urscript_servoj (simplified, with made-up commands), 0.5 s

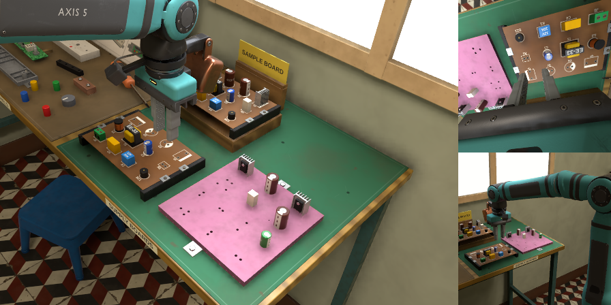R joints -12 -3 110 0 73 10, 601 118 78, -1 0 -100, -3 100 1, 27. Camera 219 -410 561, 56 53 -63, 73 -68 7
servoj([-0.2118, -0.0514, 1.9254, 0.0062, 1.2694, 0.1781])
rq_move(192)

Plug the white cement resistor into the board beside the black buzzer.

servoj([0.0342, -0.0129, 1.8863, -0.0006, 1.2698, -0.0664])
